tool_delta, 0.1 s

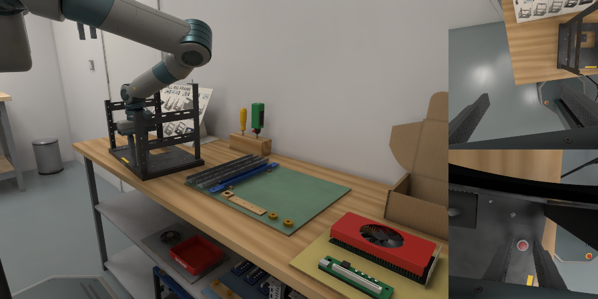R -320 383 1017, 0 100 0, -80 0 -61, 36. L -633 -87 1423, 0 100 0, 70 0 -71, 128. Base. Camera 1219, 0 31 95, 100 0 0

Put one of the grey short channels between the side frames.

R500500481500500500506 L500500500500500500500 B500500500
